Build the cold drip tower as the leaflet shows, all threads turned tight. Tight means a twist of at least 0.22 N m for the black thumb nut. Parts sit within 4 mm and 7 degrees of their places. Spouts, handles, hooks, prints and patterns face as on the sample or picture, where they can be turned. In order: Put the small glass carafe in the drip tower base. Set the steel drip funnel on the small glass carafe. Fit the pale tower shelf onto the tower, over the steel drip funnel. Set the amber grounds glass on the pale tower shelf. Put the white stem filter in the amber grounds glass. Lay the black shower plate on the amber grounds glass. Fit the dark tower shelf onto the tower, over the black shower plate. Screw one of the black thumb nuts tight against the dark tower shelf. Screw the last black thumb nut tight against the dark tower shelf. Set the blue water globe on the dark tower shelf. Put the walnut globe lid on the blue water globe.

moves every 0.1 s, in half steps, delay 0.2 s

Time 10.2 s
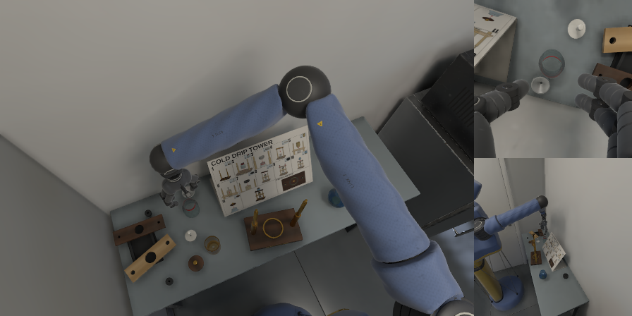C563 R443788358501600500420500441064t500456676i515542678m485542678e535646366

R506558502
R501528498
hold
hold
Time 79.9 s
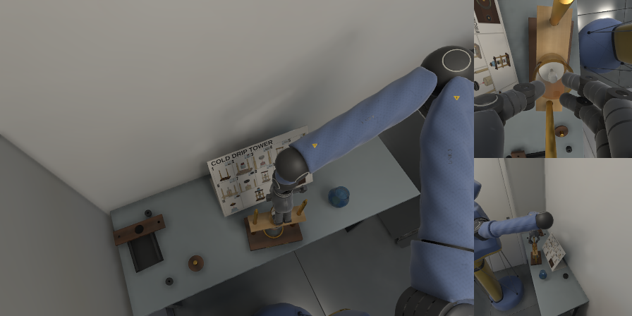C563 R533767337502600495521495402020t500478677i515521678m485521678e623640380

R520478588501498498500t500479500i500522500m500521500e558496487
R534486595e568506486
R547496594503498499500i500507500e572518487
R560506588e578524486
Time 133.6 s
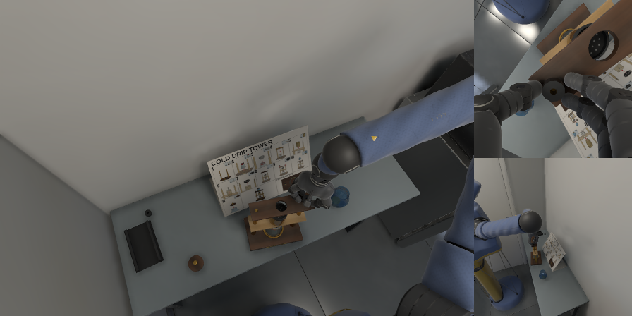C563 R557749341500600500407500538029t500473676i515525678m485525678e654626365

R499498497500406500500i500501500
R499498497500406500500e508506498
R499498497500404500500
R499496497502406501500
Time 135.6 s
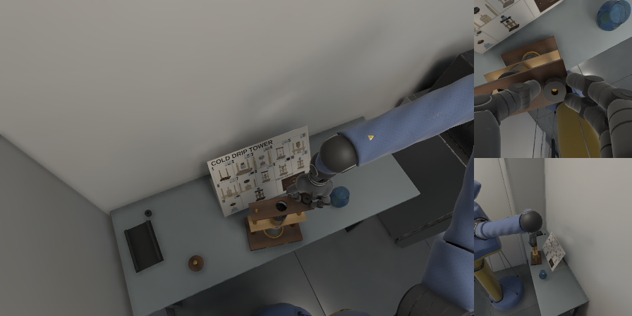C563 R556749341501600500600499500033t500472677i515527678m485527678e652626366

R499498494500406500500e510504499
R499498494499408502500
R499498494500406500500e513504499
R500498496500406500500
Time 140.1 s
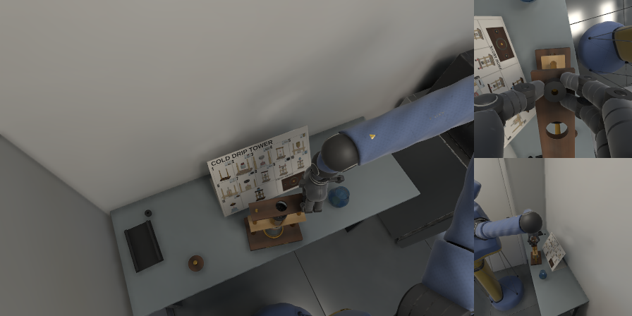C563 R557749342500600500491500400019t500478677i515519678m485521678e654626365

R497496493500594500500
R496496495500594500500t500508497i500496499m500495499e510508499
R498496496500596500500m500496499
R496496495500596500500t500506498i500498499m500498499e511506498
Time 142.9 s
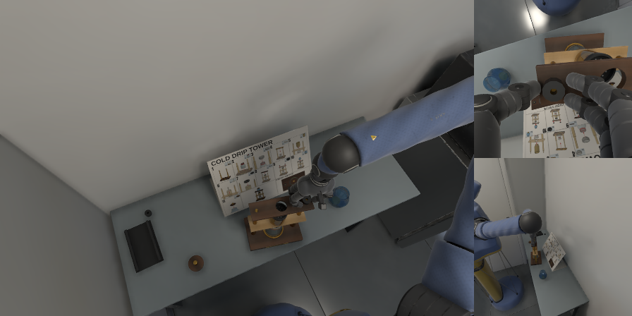C563 R557749341500600500403500476033t500472677i515527678m485527678e654626365

R498498499500406500500
R498496496502406501500e508506498
R498498496500406500500
R499498497500406500500e507504500
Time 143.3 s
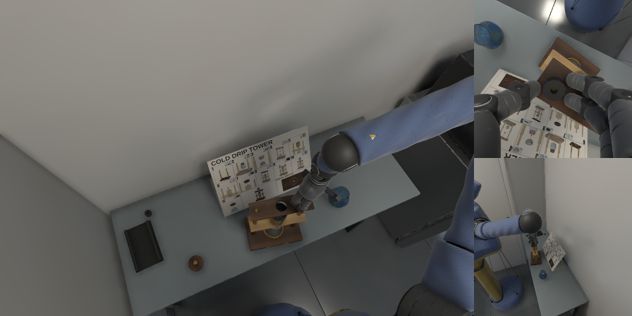C563 R556749341500600500441500419033t500472677i515527678m485527678e654626365

R498498499500406500500
R498496496500406500500e507504500
R498498496500406500500
R496498495502404501500e507504500
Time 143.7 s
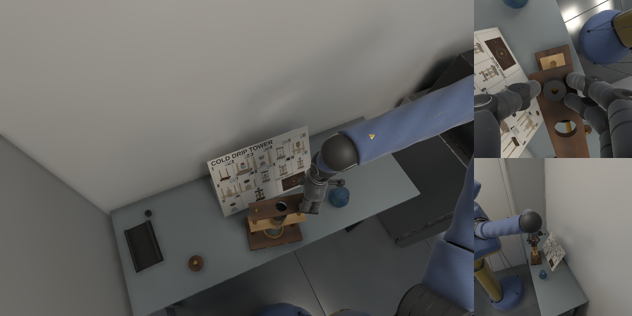C563 R556750342501600499499499400033t500472676i515527678m485527678e653626366

R498498496500406500500
R498496496500406500500e507504500
R498498496500406500500
R499498494500406500500e508504498
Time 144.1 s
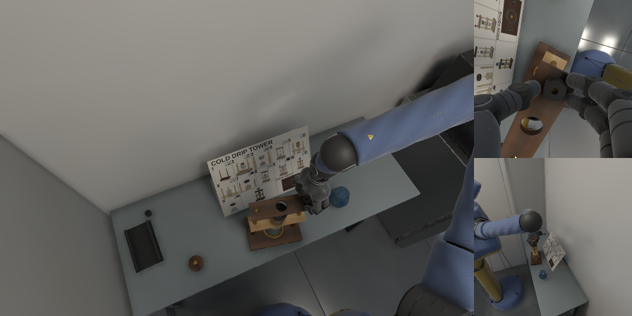C563 R556750341501600500571499430033t500472676i515527678m485527678e652626366

R499498494500406500500
R497496493500406500500e509506501
R499496494499404502500e511506498
R499498494499404502500
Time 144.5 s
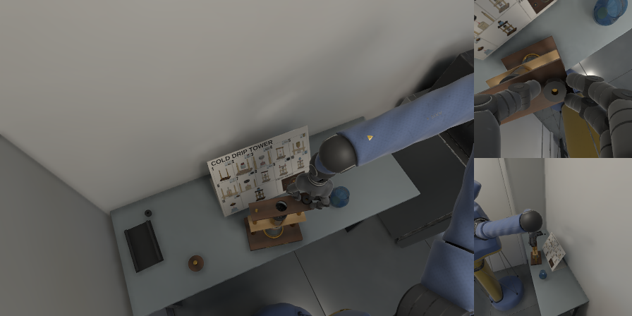C563 R556750341501600500600499492033t500472676i515527678m485527678e652626366

R499498494500406500500e509508501
R500498496502406501500e509502496
R499498494502406501500
R500498496500406500500
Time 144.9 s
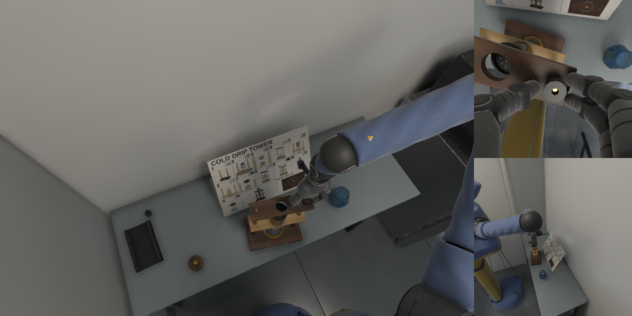C563 R556750341501600500581499559033t500472676i515527678m485527678e652625366

R500498496500406500500e513510499
R500496496500404500500
R500496496500408500500e511506498
R500498496500418500500
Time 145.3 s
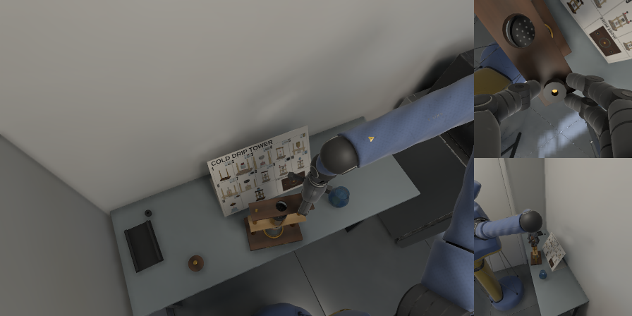C563 R556750340500600501523499597033t500472677i515527678m485527678e652626366

R499498497500436500500
R499498497500464500500
hold
hold
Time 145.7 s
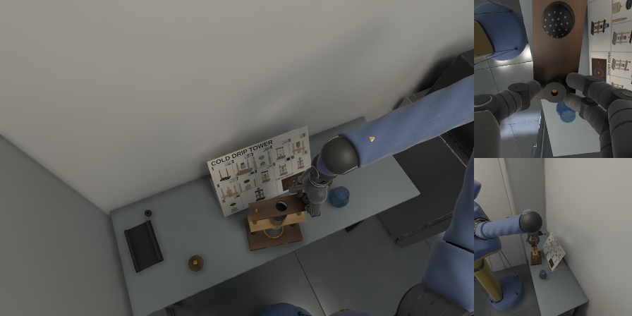C563 R556750340500600500477500597033t500472676i515527678m485527678e653626366

Rt500501500
R500496496t500505500i500496500m500496500
hold
R500496496500502500500t500505500i500496500
R499498497500506500500t500503500i500496500m500496500
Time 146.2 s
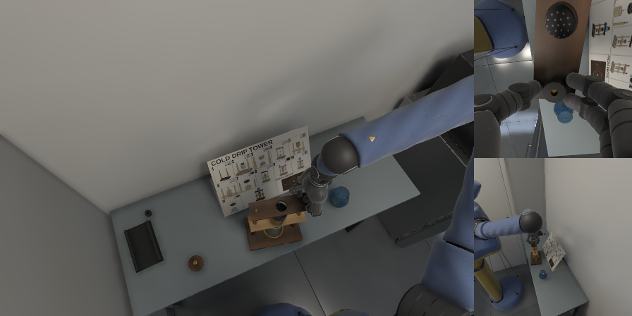C563 R556750340500600500476500597028t500475676i515525678m485525678e653627366

R499498497500528500500t500501500i500501500m500501500e507500497
R498498496500554500500t500511496i500493498m500493498
R497496498500576500500t500521491i500486495m500485495
R497498498500588500500t500526488i500481493m500481493e508508498
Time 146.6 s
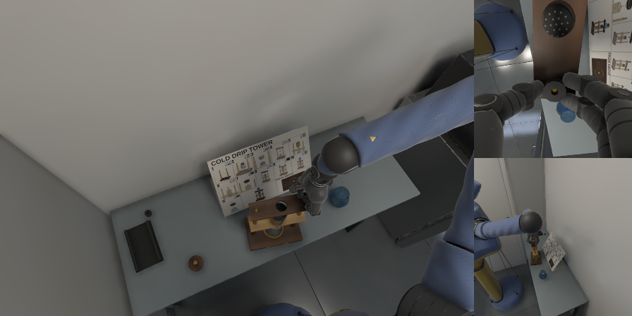C563 R556750340500600500491500600023t500477677i515522678m485523678e653626366

R498496499501594498500t500523489i500485494m500483494
R498496499501596498500t500522490e506502499
R498496499500596500500t500520491i500487495m500486495
R498496499502596501500t500519492i500487496e513506499
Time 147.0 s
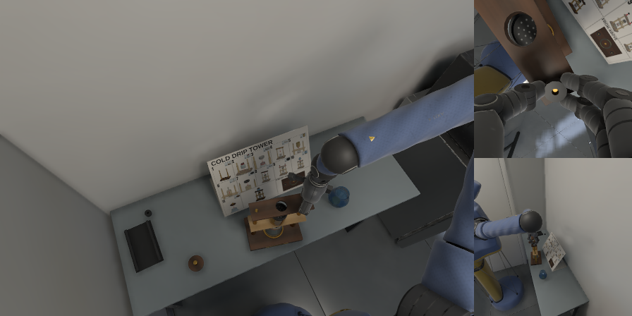C563 R556750340501600500553500584017t500480676i515519677m485520677e652626366

R500496500502594501500i500488496m500487495
R500496500500594500500t500518493m500487496e509506496
R501496498500594500500i500489496m500488496
R501496498501596498500t500517493e507506500
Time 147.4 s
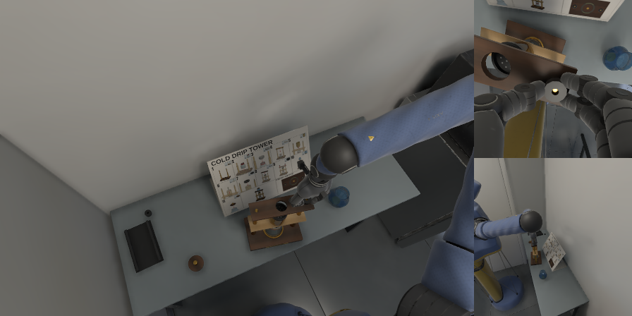C563 R556750341500600500596500529017t500480676i515519677m485520677e653626366

R501496498500594500500i500490496m500489496e507506497
R501496498500594500500t500516494i500490497
R502496497500596500500e511506498
R502496497500596500500t500515494i500491497m500490497
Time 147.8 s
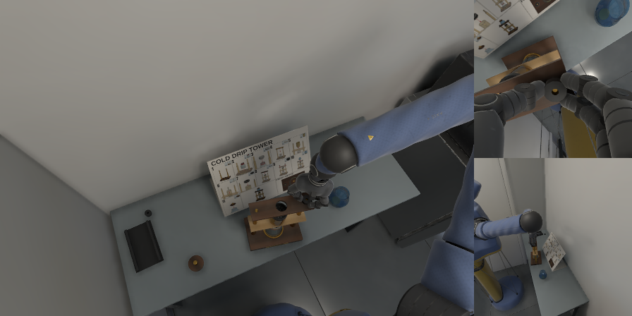C563 R556750341500600500592500460018t500480676i515519677m485520677e653626366

R500496496500596500500e509504496
R500496496500594500500t500514495i500492497m500491497
R500496496500594500500e509504496
R500496496500594500500
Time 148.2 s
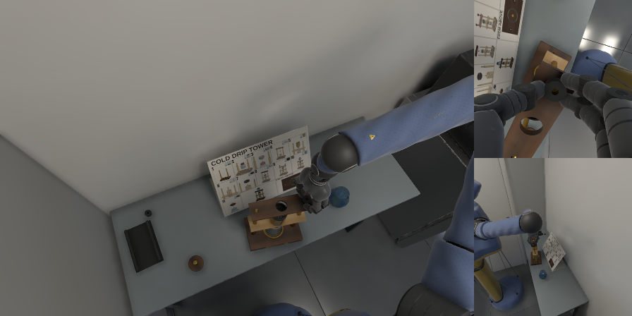C563 R556750342500600500543500410018t500479676i515519677m485520677e654626365

R502496494500596500500t500513495
R502496494498596499500i500493497m500492497e511508498
R499496494498596499500i500493498
R499496494500594500500e507504497
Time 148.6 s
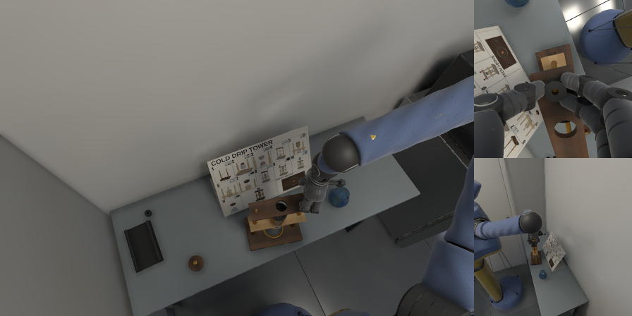C563 R557750342500600500482500402018t500479676i515519677m485520677e654627365

R500496493500596500500
R497496493500596500500e508506498
R497496493500596500500
R497494493500594500500e508506498
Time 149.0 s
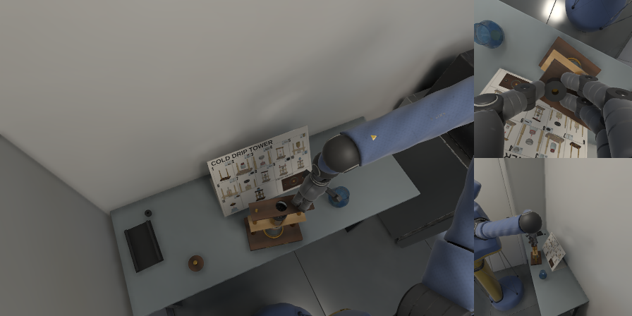C563 R557750341500600500422500437018t500479676i515519677m485520677e654626365

R497496493500594500500
R496496495500594500500e508504498
R496494495500596500500t500512496m500492498
R496494495500594500500e508504498
